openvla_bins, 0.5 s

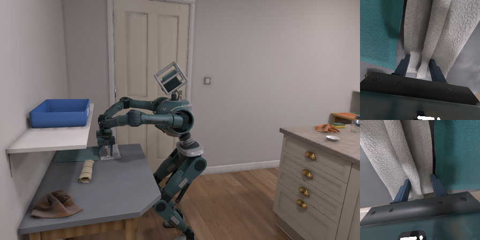R -554 195 1812, -4 97 22, -94 4 -33, 51. L -497 233 1670, -4 97 24, 95 -4 32, 49. Base. Camera 1426, 4 -97 -24

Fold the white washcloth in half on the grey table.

123 126 126 128 128 128 117 124 125 126 128 128 128 115 128 128 128
